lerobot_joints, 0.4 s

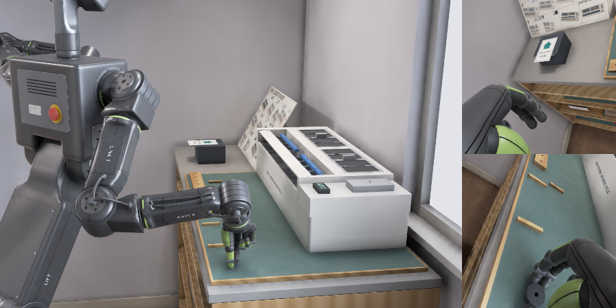R joints -45 14 70 111 84 -92 -77, 83 -483 29, 0 0 -100, 87 50 0, 24, tips 15 28 124, 24 67 125, 7 67 125, -10 40 65, -21 39 59. L joints 123 71 -119 136 65 -69 70, 408 250 250, 1 0 -100, -100 1 -1, 47, tips 15 -16 125, 24 -78 126, 6 -78 126, -10 -40 66, -21 -39 59. Torso joints 450. Base. Camera -948 -1238 639, 78 57 -26, 59 -80 1
{"right_j1.pos": -45.4, "right_j2.pos": 13.9, "right_j3.pos": 69.9, "right_j4.pos": 110.7, "right_j5.pos": 84.0, "right_j6.pos": -92.2, "right_j7.pos": -77.2, "right_grip.pos": 25, "right_thumb_x.pos": 15.2, "right_thumb_y.pos": 27.5, "right_thumb_z.pos": 124.1, "right_index_x.pos": 23.6, "right_index_y.pos": 66.6, "right_index_z.pos": 125.4, "right_middle_x.pos": 6.5, "right_middle_y.pos": 66.7, "right_middle_z.pos": 125.2, "right_ring_x.pos": -10.0, "right_ring_y.pos": 40.1, "right_ring_z.pos": 65.3, "right_little_x.pos": -21.2, "right_little_y.pos": 39.0, "right_little_z.pos": 58.9, "left_j1.pos": 123.3, "left_j2.pos": 70.6, "left_j3.pos": -118.6, "left_j4.pos": 135.5, "left_j5.pos": 64.6, "left_j6.pos": -68.9, "left_j7.pos": 69.5, "left_grip.pos": 49, "left_thumb_x.pos": 15.4, "left_thumb_y.pos": -15.8, "left_thumb_z.pos": 124.6, "left_index_x.pos": 24.0, "left_index_y.pos": -78.1, "left_index_z.pos": 125.5, "left_middle_x.pos": 6.1, "left_middle_y.pos": -78.3, "left_middle_z.pos": 125.6, "left_ring_x.pos": -10.2, "left_ring_y.pos": -40.4, "left_ring_z.pos": 65.8, "left_little_x.pos": -21.0, "left_little_y.pos": -38.9, "left_little_z.pos": 59.5, "t1.pos": 450.3, "forward.pos": 0.0, "left.pos": 0.0, "turn_left.pos": 0.0}

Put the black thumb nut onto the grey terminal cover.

{"right_j1.pos": -46.1, "right_j2.pos": 14.8, "right_j3.pos": 71.5, "right_j4.pos": 112.4, "right_j5.pos": 85.4, "right_j6.pos": -93.2, "right_j7.pos": -74.9, "right_grip.pos": 7, "right_thumb_x.pos": 16.1, "right_thumb_y.pos": 37.1, "right_thumb_z.pos": 121.7, "right_index_x.pos": 23.1, "right_index_y.pos": 61.3, "right_index_z.pos": 123.9, "right_middle_x.pos": 6.5, "right_middle_y.pos": 61.7, "right_middle_z.pos": 123.6, "right_ring_x.pos": -9.9, "right_ring_y.pos": 40.1, "right_ring_z.pos": 63.4, "right_little_x.pos": -20.9, "right_little_y.pos": 39.0, "right_little_z.pos": 57.1, "left_j1.pos": 123.3, "left_j2.pos": 70.6, "left_j3.pos": -118.6, "left_j4.pos": 135.5, "left_j5.pos": 64.6, "left_j6.pos": -68.9, "left_j7.pos": 69.5, "left_grip.pos": 49, "left_thumb_x.pos": 15.3, "left_thumb_y.pos": -15.4, "left_thumb_z.pos": 124.5, "left_index_x.pos": 24.0, "left_index_y.pos": -78.6, "left_index_z.pos": 125.5, "left_middle_x.pos": 6.0, "left_middle_y.pos": -79.0, "left_middle_z.pos": 125.7, "left_ring_x.pos": -10.3, "left_ring_y.pos": -40.5, "left_ring_z.pos": 65.7, "left_little_x.pos": -20.6, "left_little_y.pos": -38.9, "left_little_z.pos": 59.4, "t1.pos": 450.3, "forward.pos": 0.1, "left.pos": 0.1, "turn_left.pos": 0.0}
